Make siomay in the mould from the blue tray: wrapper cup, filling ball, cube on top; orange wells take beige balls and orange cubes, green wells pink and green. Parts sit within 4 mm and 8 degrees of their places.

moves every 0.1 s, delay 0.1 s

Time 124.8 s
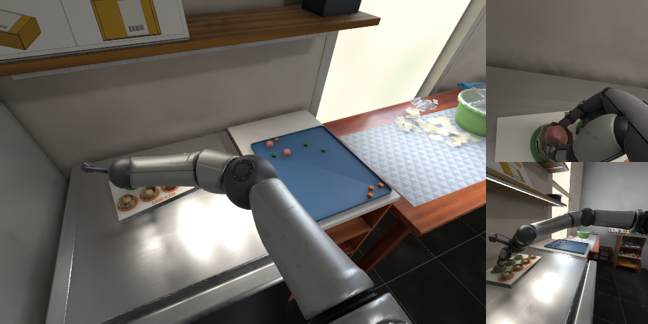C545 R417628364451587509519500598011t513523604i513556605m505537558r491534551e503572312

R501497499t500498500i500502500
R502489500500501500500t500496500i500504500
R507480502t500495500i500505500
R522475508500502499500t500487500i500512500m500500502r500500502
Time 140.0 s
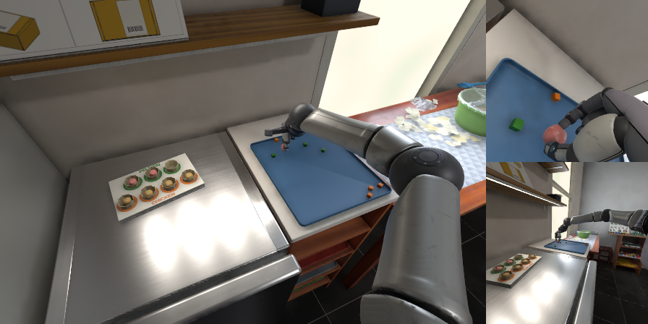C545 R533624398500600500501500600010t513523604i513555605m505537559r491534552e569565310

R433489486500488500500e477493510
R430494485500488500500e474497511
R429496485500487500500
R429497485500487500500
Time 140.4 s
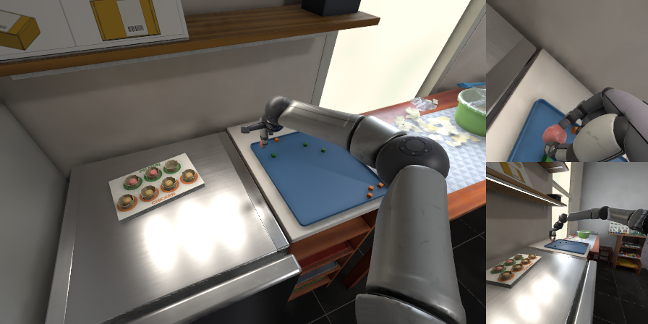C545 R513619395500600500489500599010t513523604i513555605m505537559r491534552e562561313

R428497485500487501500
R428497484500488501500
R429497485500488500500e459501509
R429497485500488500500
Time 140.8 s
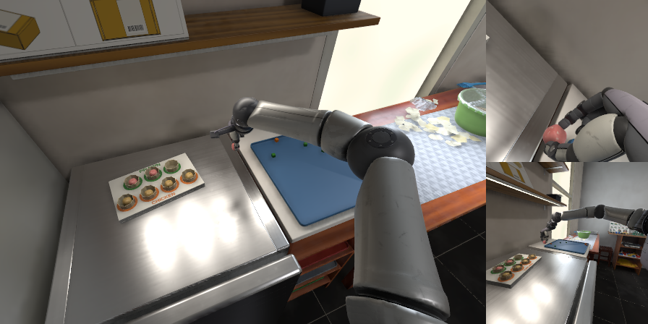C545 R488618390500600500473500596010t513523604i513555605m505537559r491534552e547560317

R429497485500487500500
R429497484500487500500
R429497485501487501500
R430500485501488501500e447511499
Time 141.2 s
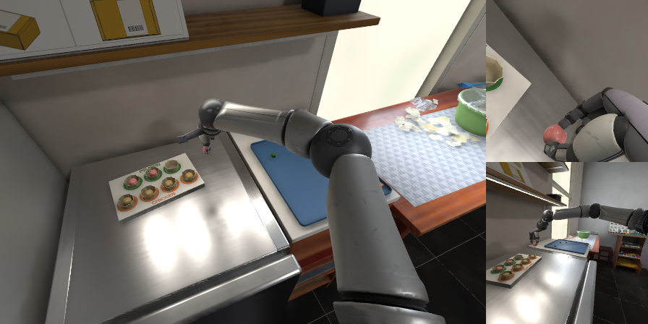C545 R465617385500600500460501592010t513523604i513555605m505537559r491534552e532561319

R435510486500489500500e448517495
R443520487500490500500e451522494
R461528491e465523494
R478528494
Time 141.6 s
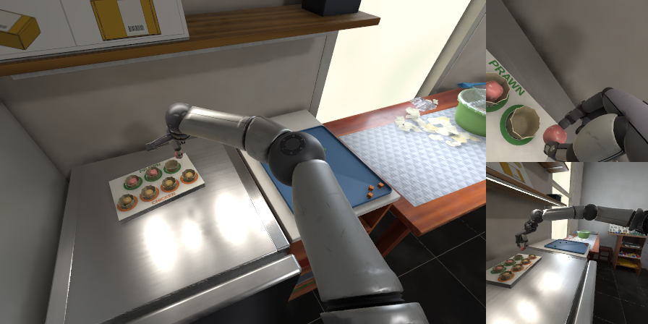C545 R447620382500600500450501587010t513523604i513555605m505537559r491534552e519565318

R491520497
R497511498
hold
hold
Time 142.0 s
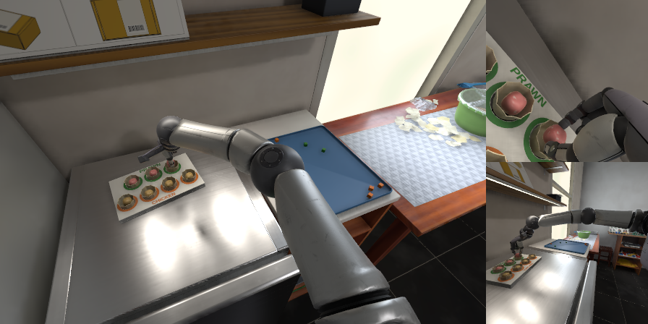C545 R442627381500600500448500585010t513523604i513555605m505537559r491534552e514570317

hold
R500499499
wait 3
R501498499
hold
hold
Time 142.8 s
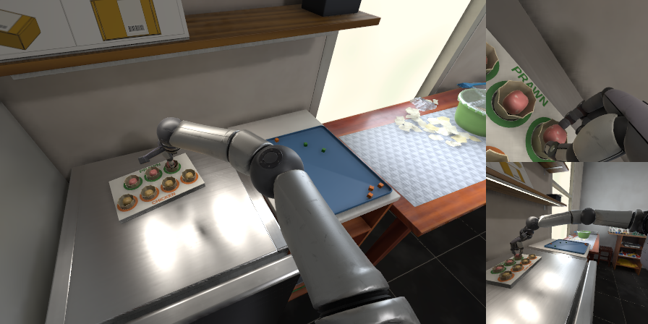C545 R442628381500600500448500585010t513523604i513555605m505537559r491534552e514570317

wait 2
Rt500501500i500499500
R500498499t500499500i500501500
R500497499t500498500i500502500
R499489498t500496500i500504500
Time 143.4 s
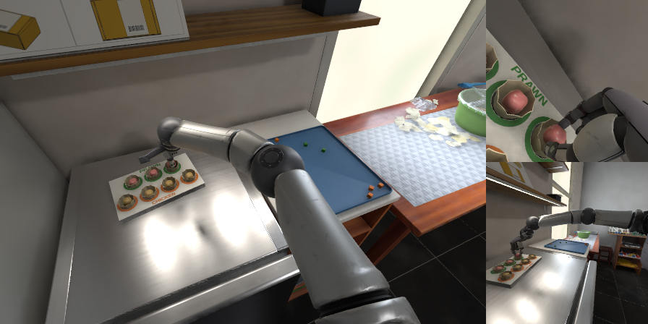C545 R442627381500600500448500585011t513522605i513556605m505537559r491534552e514570317

R496481496500501500500t500495500i500505500
R485479489500502500500t500488500i500512500m500500501r500500501
R473482482500503500500t500481500i500518500m500500502r500500502
R465491477500503500500t500479500i500521500m500499503r500500503
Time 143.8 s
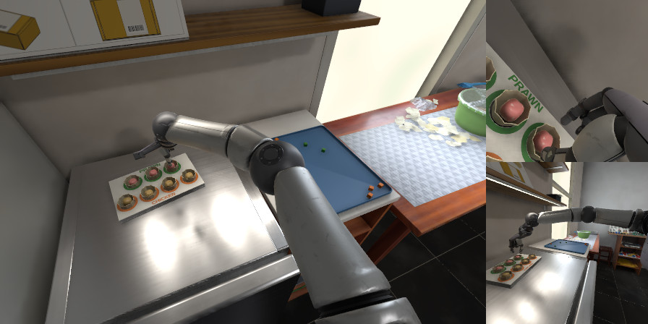C545 R440623379500600500449500586024t513514605i513565605m505537559r491534553e513568316

R464498477501503500500
R474501483m500500502
hold
R495500495
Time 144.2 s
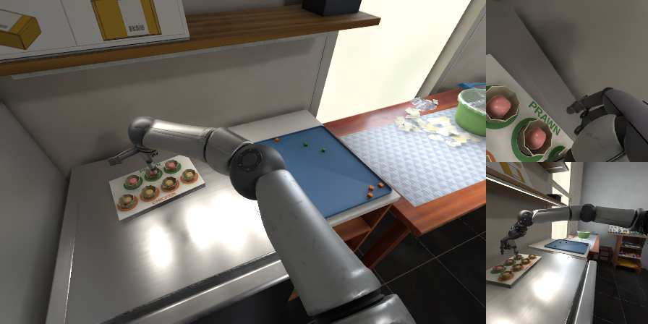C545 R430622373500600500451500587051t513496605i513583605m505537562r491534555e505567313

hold
hold
hold
R499511500t500508500i500492500
R500522500t500511500i500488500e497516501
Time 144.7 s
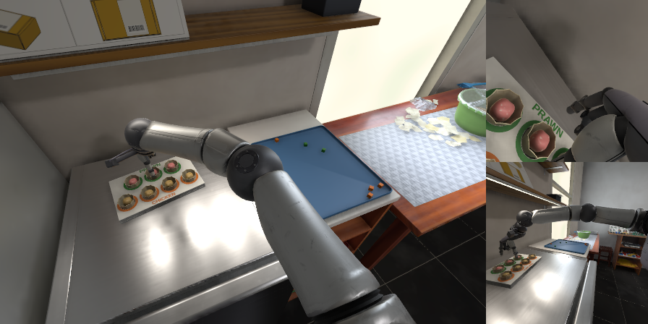C545 R429622372500600500451500587052t513496605i513583605m505537562r491534555e505567313

R500527500t500511500i500489500
R500523499t500510500i500490500
R500514499500500500500t500510500i500489500
Rt500509500i500494500
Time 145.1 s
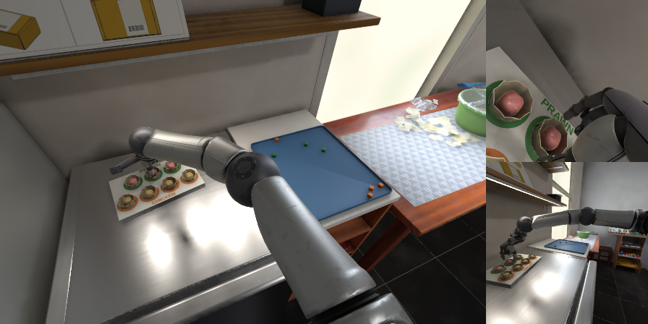C545 R429630373500600500451500587031t513509605i513568606m505537562r491534555e504572313

Rt500503500i500495500
Rt500498500
Rt500500499i500495499m500500499r500500499
Rm500500497r500500498
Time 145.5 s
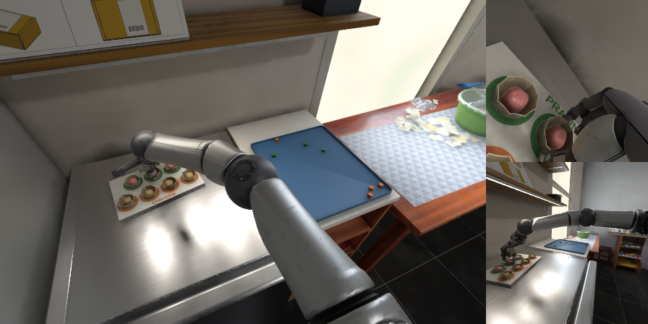C545 R429631373500600500451500587025t513513605i513564606m505537562r491534555e503572313

Rt500504499i500495499
Rm500500497r500500498
Rr500500498
R500499499
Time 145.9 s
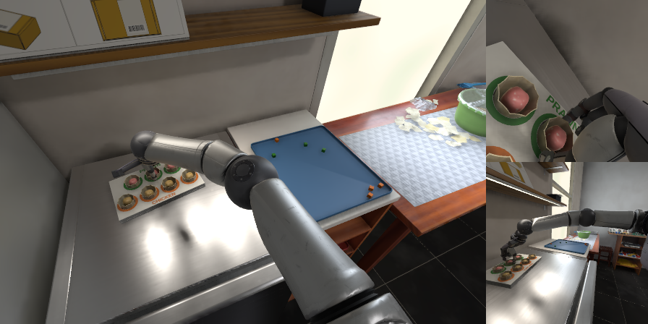C545 R429631373500600500451500587024t512513604i512562605m505537558r491534552e503572313

hold
hold
R499499498
R499499497
hold
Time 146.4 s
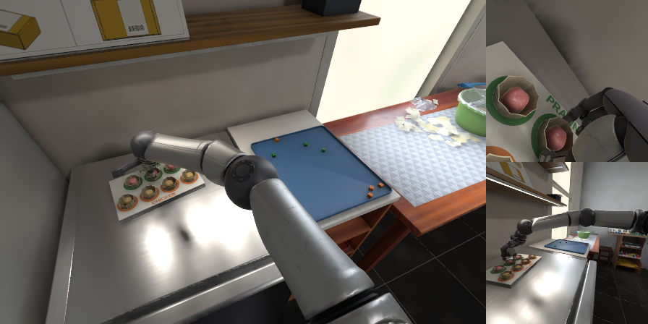C545 R429631373500600500451500587024t512513604i512561605m505537558r491534552e503572313

hold
hold
R500499498t500502500i500497500
Rt500501500i500499500
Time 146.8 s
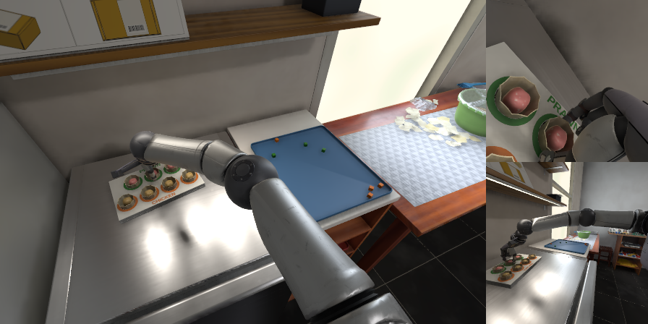C545 R429631372500600500451500587024t512513604i512562605m505537558r491534552e503572313

Rt500499500i500501500
R500498499t500497500i500502500
R503488500t500496500i500503500
R509477502500502501500t500495500i500504500
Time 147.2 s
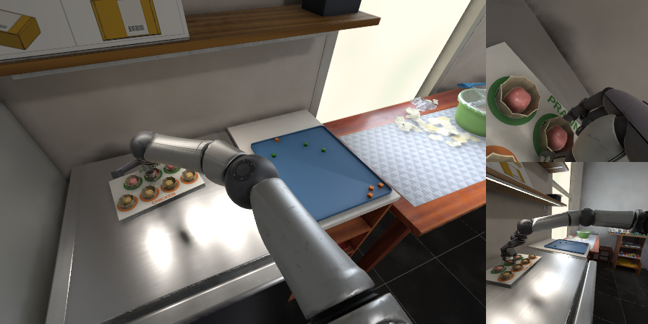C545 R429630372500600500451500587027t512511604i512564605m505537558r491534552e504572313

R523473508499508502500t500495500i500508500m500500502r500500502
R539477514498515504500t500497500m500500503
R550485518497521506500m500500503r500500503e541485513
R555492520497523508500i501501500m500500502
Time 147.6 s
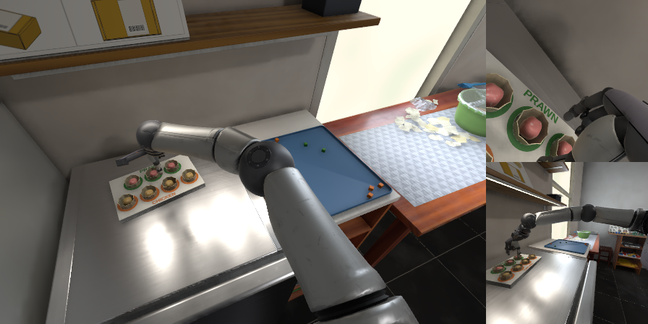C545 R439623376496600499463500593035t512507604i512572605m505537561r491534554e513565316

R556497520498524508500
R557499520498525508500m500500501
R556500520499525508500
R556500520499525508500
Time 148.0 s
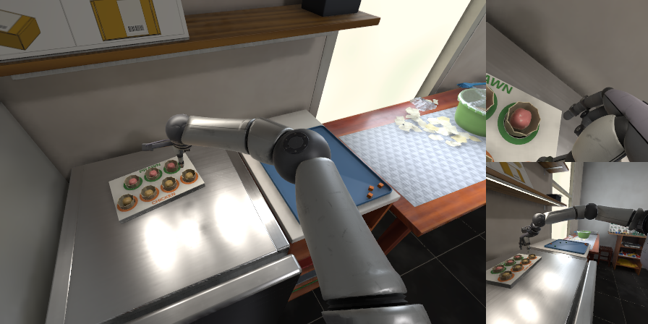C545 R454623382488599499486500599035t512506604i513572605m505537562r491534555e523563318

R556500520500525508500e537498501
R557500520500525508500e536500500
R557500520501525508500e534501499
R556500519502525508500e532501498
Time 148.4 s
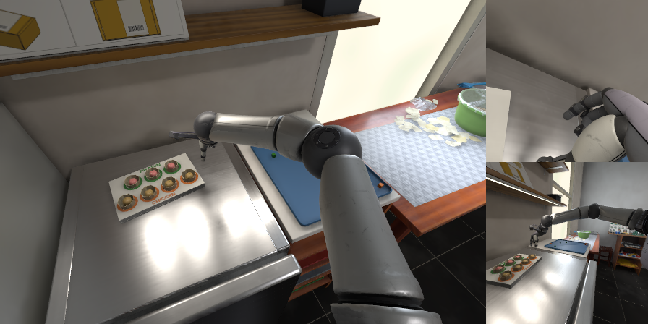C545 R474623390478597504517500599035t512506604i513572605m505537562r491534555e538562319

R556501519503525508500
R555501519503525508500
R556500519504525508500
R555500519504525507500
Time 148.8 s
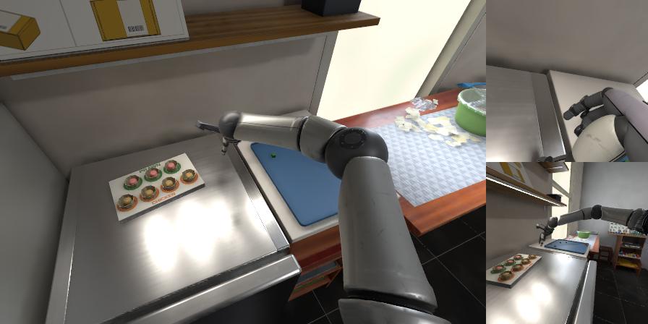C545 R492624397471595514544500590035t512506604i513572605m505537562r491534555e547562318

R555500518505525507500
R555501519505525506500e517507497
R555501519505525506500e516507496
R556501519506525506500e513508498
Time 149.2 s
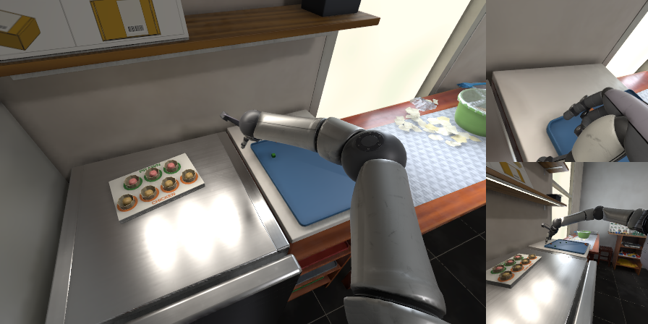C545 R507624403470592525564500577035t512506604i513572605m505537562r491534555e551563317

R555501519506525505500e511509497
R555503518507524505500
R549506516505518503500
R541508514504512502500
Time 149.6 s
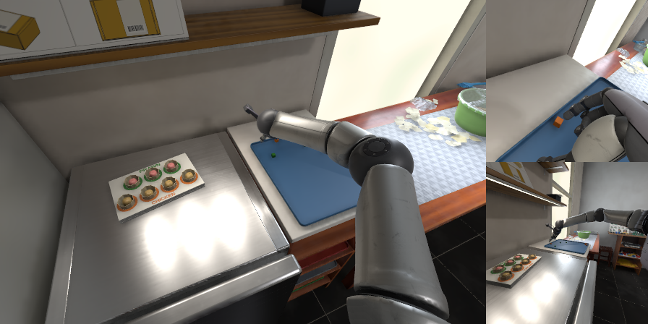C545 R527625410473588540583500555035t512506604i513572605m505537562r491534555e555566316

R527506509
hold
hold
hold
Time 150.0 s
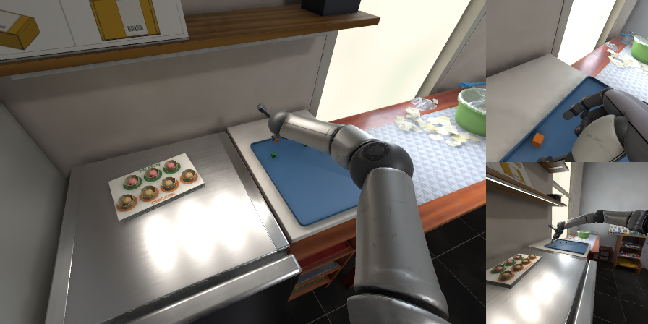C545 R534627413475587543586500551035t512506604i513572605m505537562r491534555e556568316

hold
hold
R496510504t501509500i500492500
R493519509t501513500i500488500
R491523510t501512500i500488500
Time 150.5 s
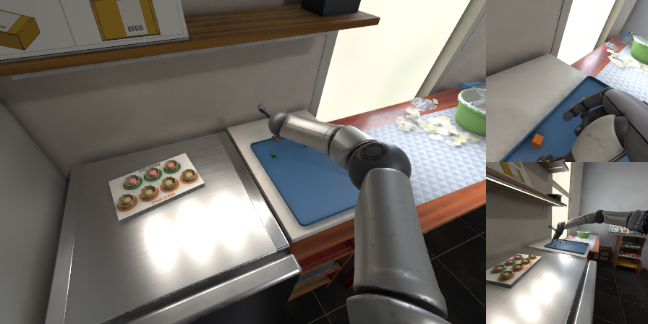C545 R533629414475587543586500551025t513513604i513565605m505537562r491534555e553570317

R493519509t500510500i500488500
R495511505t499509500i500488500
Rt500509500i500494500
Rt500504500
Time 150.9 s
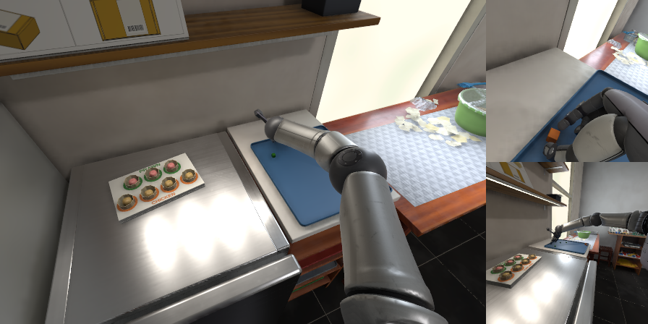C545 R532634417475587543586500551009t512523604i513553606m505537562r491534555e549573318

Ri501495499m500500499r500500499
R500499499t500501500i500497500m500499500r501500500
Rt500502499i500497499m500500499
Rt500503499i500497499m500500498r500500499
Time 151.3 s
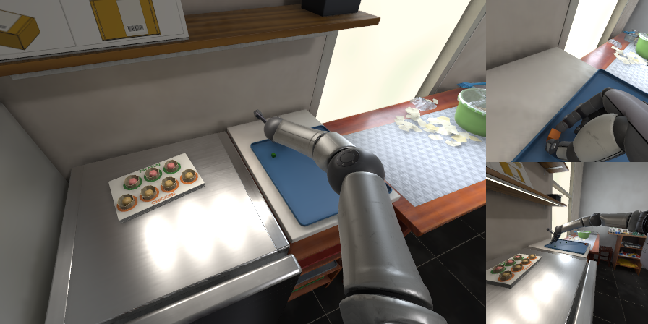C545 R532635417475587543586500551004t513526604i513549605m505536562r492534555e548574318

Rt500504499r500500498
Rm500500498
Rm500500498r500500498
hold
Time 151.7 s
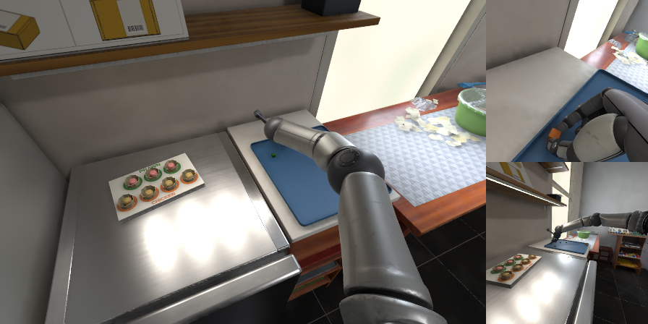C545 R532635417475587543586500551003t513527604i513549605m505537559r492534553e548574318

hold
R499487499
R497474498
R488461492500496500500
R477456484500491500500e520475493
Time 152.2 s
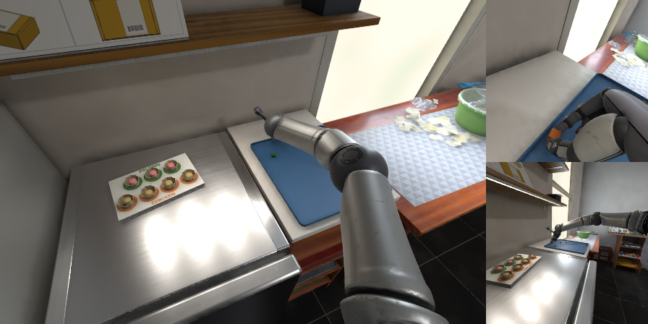C545 R531630417475587543586500551003t513527604i513549605m505537559r492534552e549572318

R462463475500485500500
R451474469500481500500
R443485464500478500500
R440492462500477500500
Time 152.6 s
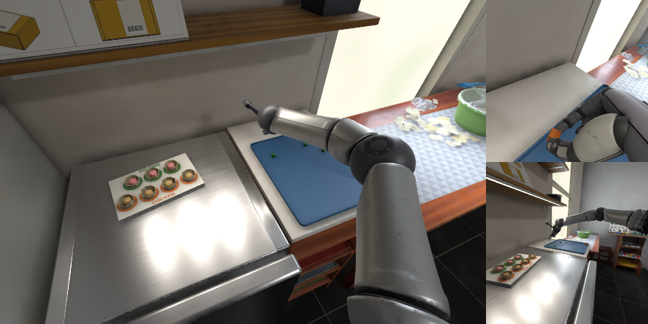C545 R519620409468587538577500564003t513527604i513549605m505537559r492534552e555564316

R439495461500476500500e506494497
R439496461500476500500
R439497461500475500500
R438497461500475500500
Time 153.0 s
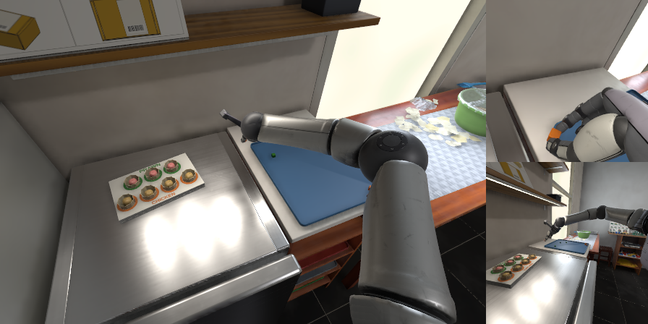C545 R500618397460587529558500582003t513527604i513549605m505537559r492534552e557561315

R438497461500475500500
R437497461500475500500
R438498462500476500500
R438498462499476501500e481499505
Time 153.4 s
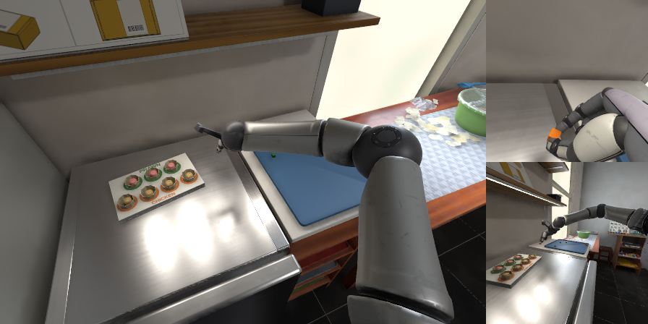C545 R480618385453587517533499594003t513527604i513549605m505537559r492534552e554559315

R438498462499476501500e478500505
R438498462500476500500e475500505
R437497461500475500500e471500505
R437497461500475500500
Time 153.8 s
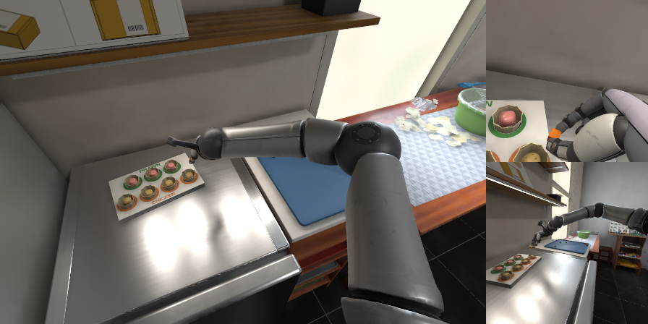C545 R457617371450587502504500600003t513527604i513549605m505537559r492534552e545558317

R437497461500476500500
R438497462500476500500
R437498461500476501500
R438501462500476501500
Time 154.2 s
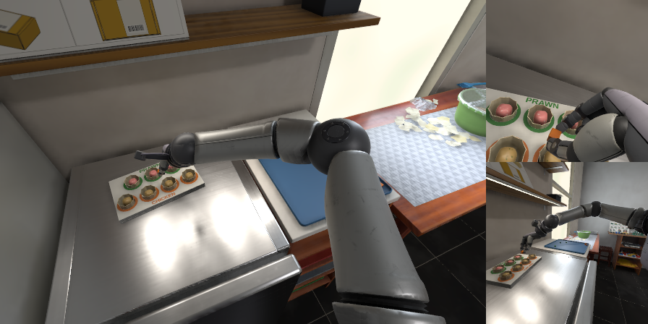C545 R438617359452587488477500597003t513527604i513549605m505537559r492534552e533558318

R442510465500478501500e459513499
R450520469500481500500e462520499
R465528478500487500500
R480528487
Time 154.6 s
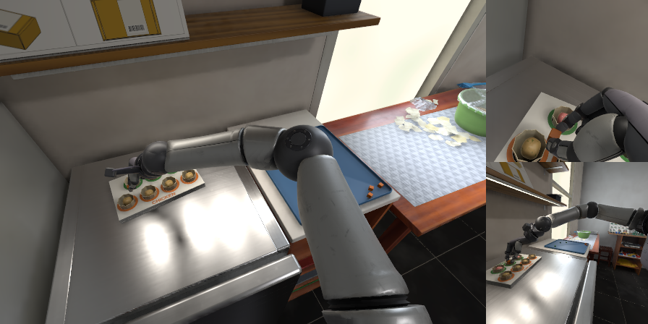C545 R423621349455587479458501591003t513527604i513549605m505537559r492534552e523561318

R492521494
hold
hold
hold
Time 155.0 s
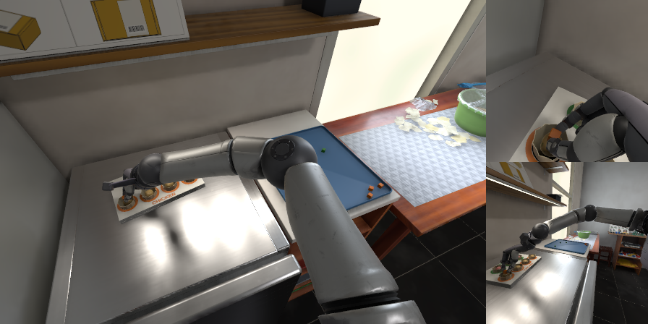C545 R419627347456587477454500589003t513527604i513549605m505537559r492534552e519566318

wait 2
R500500499t500501500i500499500
Rt499500500i500499500
Rt500498500i500501500
R500498499t500497500i500503500
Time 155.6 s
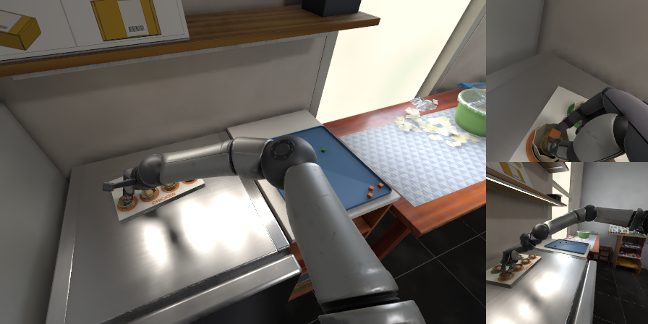C545 R419628347456587477454500589003t512527604i513549605m505537559r492534552e519566318

R502489499t501496500i500505500
R508478499t500492500i499510500m500500501r500500501
R525474501501500499500t500486500i499516500m500500502r500500502
R543476502502500497500t500489500r500500503e542480502
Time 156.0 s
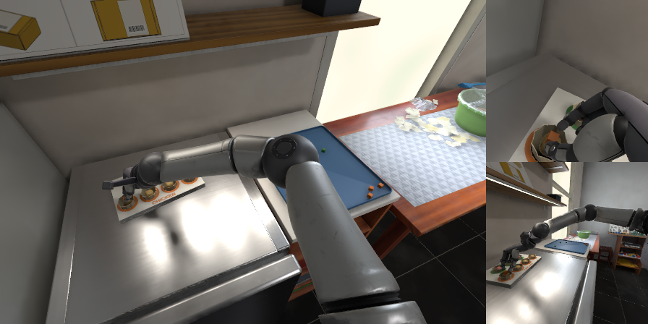C545 R421624347456587477454500589013t513520604i513556605m505537559r492534552e522563318

R558484503503499496500m500500502e553482501
R566491504503499495500t500497500i500503500m500500502e559488499
R570497504503499494500
R571499504502499494500
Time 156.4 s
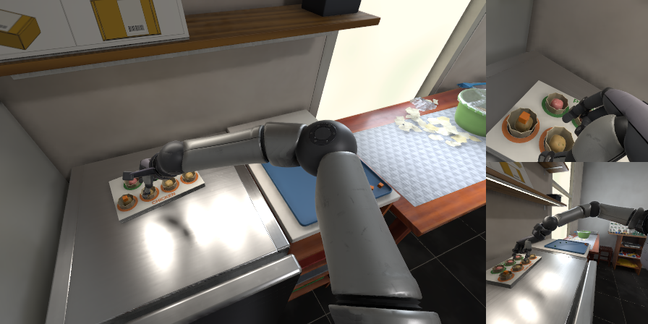C545 R436619349459589479454499589028t513511604i512567605m505537561r492534555e534558318

R571500504502499494500
R571500503503499494500
R570500503503499494500e558502481
R570501503503499494500e556506478
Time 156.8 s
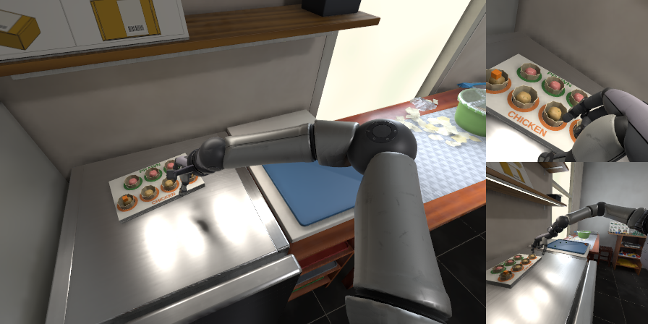C545 R462619351465592482453499588029t512511604i512568605m505537562r492534555e558556313

R570501504502498494500e556509474
R570500504503498494500e553512471
R570500504503499494500
R570501503503499494500
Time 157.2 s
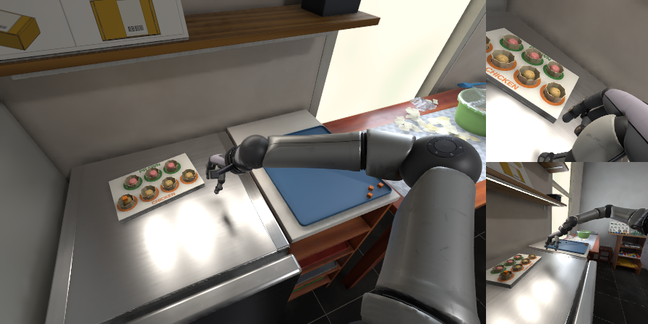C545 R482620353471594484452500588029t512511604i512568605m505537562r492534555e572559307

R570501503502499494500
R570501504503499494500
R570501504503499494500
R570501504503499494500
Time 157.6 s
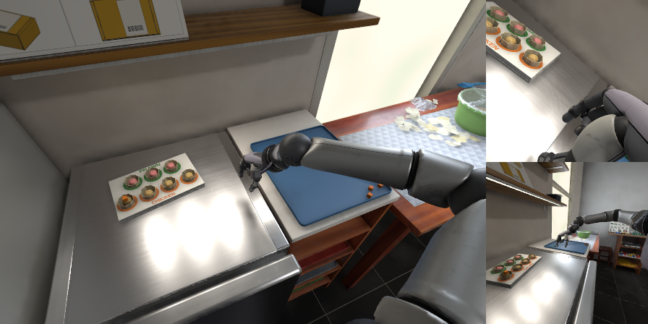C545 R508620354477597488451499587029t512511604i512568605m505537562r492534555e589567293

R570501504503499494500
R570501504503499494500
R570501505503499494500
R570500505503498494500
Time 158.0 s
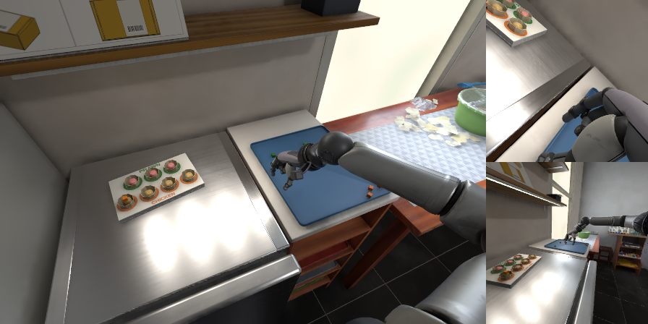C545 R531620356483598491450499587029t512511604i512568605m505537562r492534555e597577281

R571501505503499494500
R571500504503499494500
R571501504503499494500
R571501504503499494500
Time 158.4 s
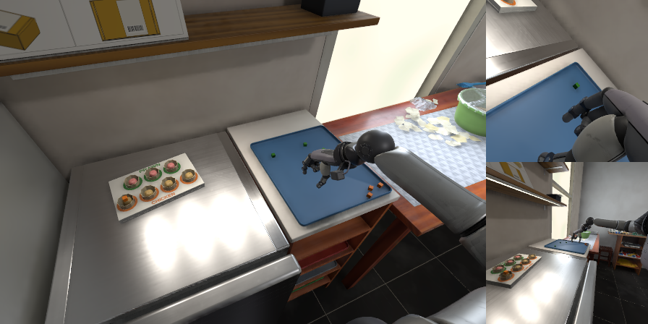C545 R554621358490599494449499586029t512511604i512568605m505537562r492534555e600584272

R570501505503499494500
R570502505503499494500
R569503505503499494500
R567505504503499495500
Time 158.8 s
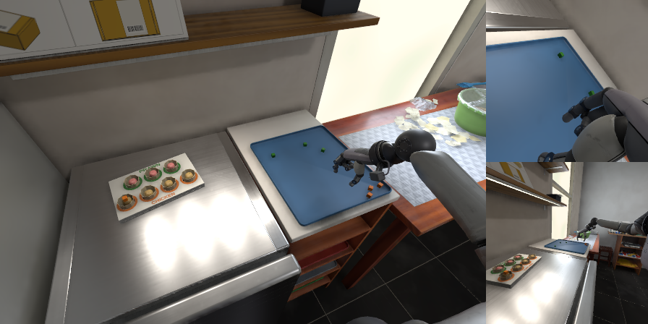C545 R577621360495600498448500586029t512511604i512568605m505537562r492534555e600587269

R556509503502499496500
R543512502
R526510501501500498500
hold
